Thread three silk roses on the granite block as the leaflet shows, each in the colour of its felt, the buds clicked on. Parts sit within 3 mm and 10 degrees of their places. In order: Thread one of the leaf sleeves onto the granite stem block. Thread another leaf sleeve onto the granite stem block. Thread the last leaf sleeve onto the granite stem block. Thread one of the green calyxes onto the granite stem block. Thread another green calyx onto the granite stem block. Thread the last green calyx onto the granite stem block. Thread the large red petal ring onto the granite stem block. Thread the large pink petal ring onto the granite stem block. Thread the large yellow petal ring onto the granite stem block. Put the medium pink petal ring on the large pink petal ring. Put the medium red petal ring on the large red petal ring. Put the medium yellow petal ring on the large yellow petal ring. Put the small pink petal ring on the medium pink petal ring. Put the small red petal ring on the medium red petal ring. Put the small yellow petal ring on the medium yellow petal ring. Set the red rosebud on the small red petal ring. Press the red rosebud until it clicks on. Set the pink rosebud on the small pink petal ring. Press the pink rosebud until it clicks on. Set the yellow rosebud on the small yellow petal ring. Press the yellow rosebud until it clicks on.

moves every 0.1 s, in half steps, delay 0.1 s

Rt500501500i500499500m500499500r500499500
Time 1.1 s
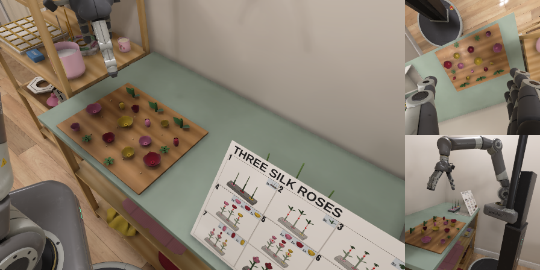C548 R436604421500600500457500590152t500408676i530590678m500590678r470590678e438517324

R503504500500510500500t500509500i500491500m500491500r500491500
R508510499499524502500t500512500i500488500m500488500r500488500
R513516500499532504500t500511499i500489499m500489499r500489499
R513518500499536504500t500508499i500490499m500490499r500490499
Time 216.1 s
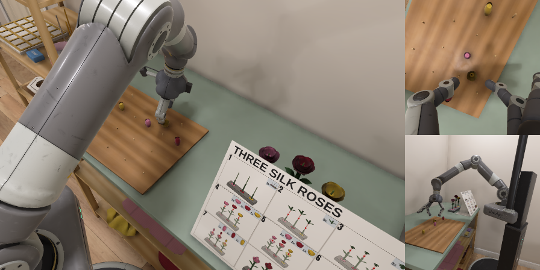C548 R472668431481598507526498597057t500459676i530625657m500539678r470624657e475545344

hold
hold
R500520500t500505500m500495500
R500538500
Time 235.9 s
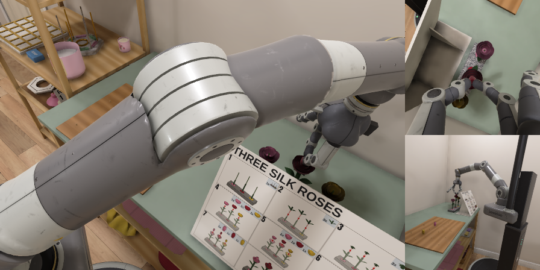C548 R569632357481598507526498596001t500485674i530613667m500510676r470614665e499547303

Ri500501500m500498500r500494504
Rm500499500r500494504
R498500499t500499500m500499500
Ri500500499m500501500r500497502
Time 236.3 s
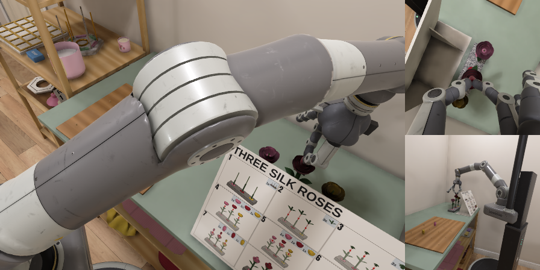C548 R569632358480598507526498596000t500486674i530612667m500509676r470607669e499547303

Rt500499501i500498501r500500501
Ri500497502r500501500
Ri500497502r500502499
Rm500499500
Rt500501500i500499500r500502498
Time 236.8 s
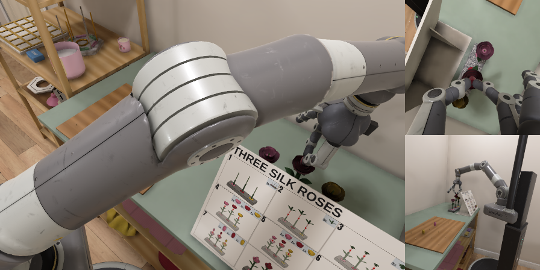C548 R569632357480598507526499596002t500485675i530609669m500510676r470607670e499547303

R500494500t500499500i500501499m500501501r500503498
R500480500t500493500i500507495m500508501r500508495
R490472512t500485501i500513491m500517502r500513490
R474472538t500483501i500513490m500519501r500513489
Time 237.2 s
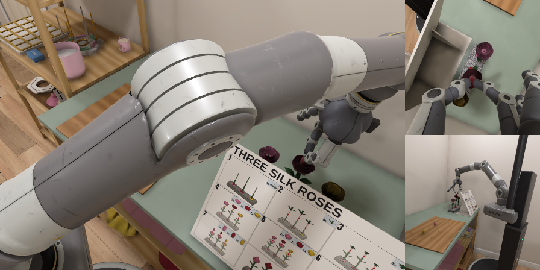C548 R569629358480598507526499596008t500482675i530612667m500514677r470613666e498546303

R456482562i500510492
R443498572m500508500
R437510572
R435516571r500501500
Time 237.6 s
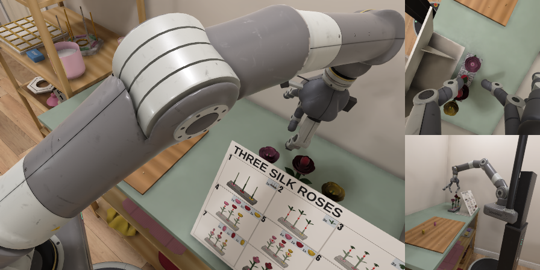C548 R558627371480598507526499596039t500468676i530624657m500530678r470624657e494543308

R433518571
R431520567
R429522563
R427524562
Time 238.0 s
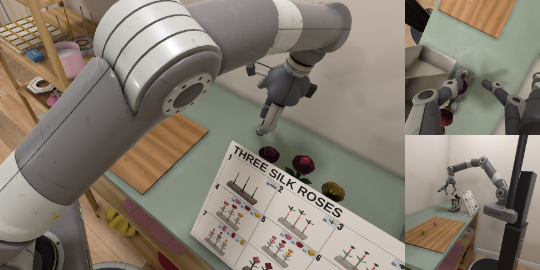C548 R543631386481598506526499596041t500467676i530624657m500531678r470625657e489539313

R426526561
R424526559
R424526556e487496518
R424526554
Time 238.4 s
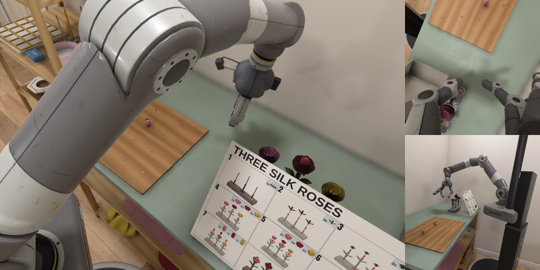C548 R526637400481598507526499597041t500467676i530624657m500531678r470625657e485537319

R421528551
R419528550
R419530547
R419530544
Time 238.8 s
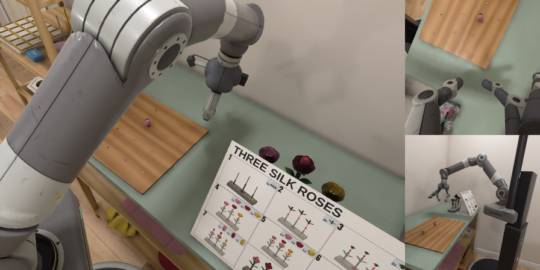C548 R508644411481598507526499596041t500467676i530624657m500531678r470625657e482537324

R417532543
R416532542
R415532539
R414532535
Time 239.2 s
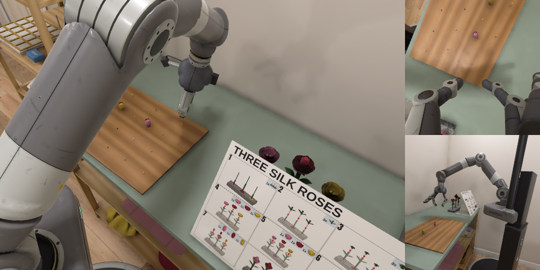C548 R489651420481598507526499596041t500467676i530624657m500531678r470625657e478537331

R413534532
R413536529
R417538527
R421540523
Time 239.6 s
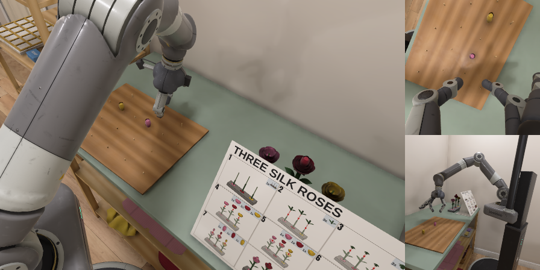C548 R470659427481598507526499597041t500467676i530624657m500531678r470625657e473539338

R433538517
R453536510
R473526504
R492512501
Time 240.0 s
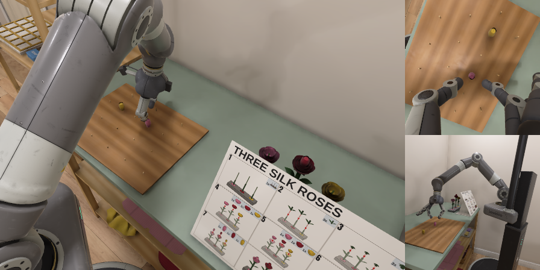C548 R457668431481598507526499597041t500467676i530624657m500531678r470625657e469541345

hold
hold
hold
R500518500t500506500m500495500
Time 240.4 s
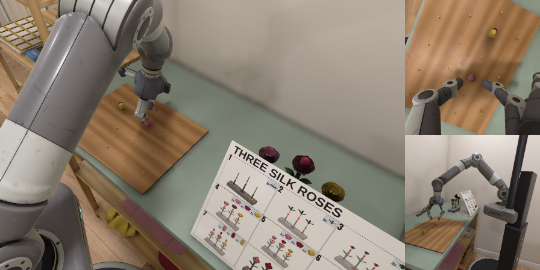C548 R456668431480598507526498596041t500467676i530624657m500531678r470625657e469542346

R500538500
R500542500m500495500
R500534500t500505500m500495500
R500524500t500505500m500495500
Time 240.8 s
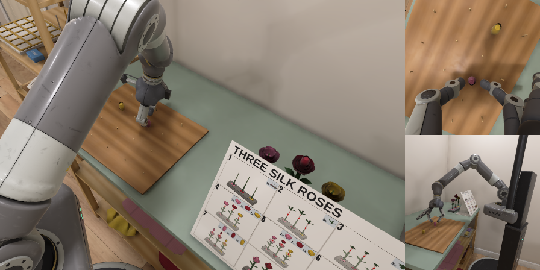C548 R456676431480598507526498597031t500472676i530624657m500526678r470625657e470545349

R500516500t500505500m500495500
R500508500t500505500m500495500
Rt500505500m500495500
Rt500505500m500495500
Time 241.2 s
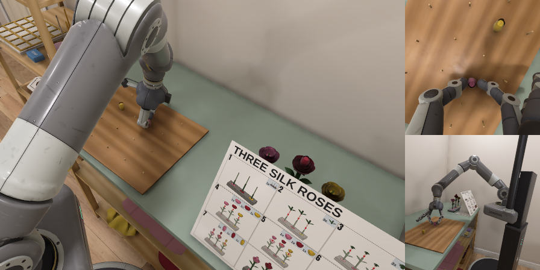C548 R456679431480598507526498597019t500478676i530624657m500521678r470625657e471547350

Rt500505500m500495500
Rt500501499m500499499
Rt500504498i500498502m500493497r500499501
Rt500507497i500493506m500488495r500495505
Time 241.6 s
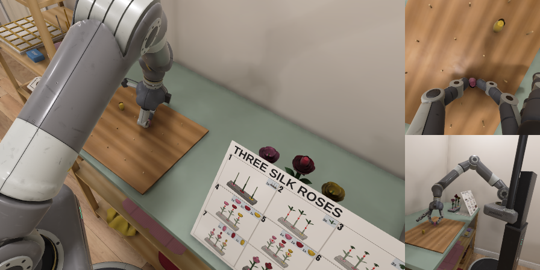C548 R456679431480598507526498597015t500480676i530624657m500519678r470625657e471547350

Rt500509496m500485494r500491507
Ri500492506m500486495r500491507
Rt500509497i500492506r500492506
R500498500i500492506r500492506
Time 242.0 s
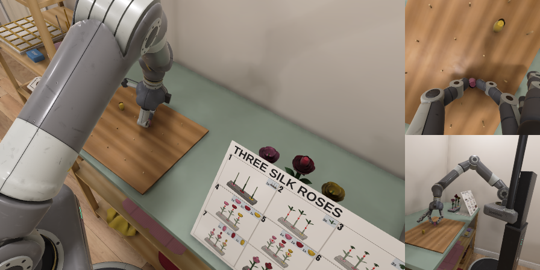C548 R456679431480598507526498597012t500481675i530616664m500517677r470616664e471547350

R500488500i500492505r500492505
R500476500i500492505r500492505
R501462498i500492505r500492505
R504452498i500492505r500492505e500480479
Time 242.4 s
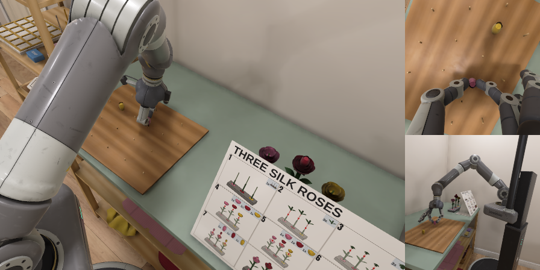C548 R456675431480598507526498597012t500481676i530607670m500517677r470606670e470546349

R525446495i500492504r500493504
R550444493
R573448488
R582456483i500497501r500498500
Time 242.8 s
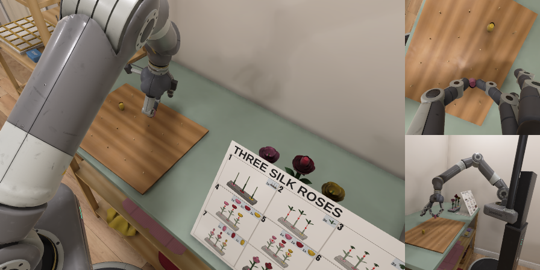C548 R464663430481598507526498597012t500481676i530598675m500517678r470599675e471541343

R586462478
R587464474i500497501r500498501
R587466468r500497501
R586470465
